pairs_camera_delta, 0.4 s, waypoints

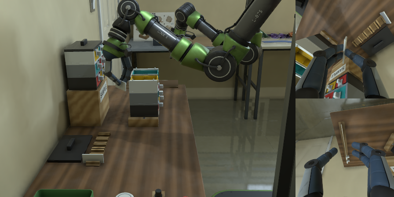R 134 -223 1635, -22 91 35, -8 34 -94, 35, tips 0 -27 146, 12 25 147, -12 25 147. L -96 -60 1105, 10 92 39, -82 30 -49, 0, tips 0 6 144, 12 -8 146, -12 -8 146. Base. Camera 542, -3 -94 -35

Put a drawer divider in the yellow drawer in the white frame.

R: grip=+1 thumb thumb_x=+0 thumb_y=+0 thumb_z=+0 index index_x=+0 index_y=+0 index_z=+0 middle middle_x=+0 middle_y=+0 middle_z=+0 | L: position x=+68 y=-59 z=+109 rotation rx=+1.3 ry=+29.5 rz=+9.9 grip=+1 thumb thumb_x=+0 thumb_y=-27 thumb_z=-18 index index_x=+0 index_y=+24 index_z=-13 middle middle_x=+0 middle_y=+24 middle_z=-13 | base forward=+0 left=+0 turn_left=+0.0
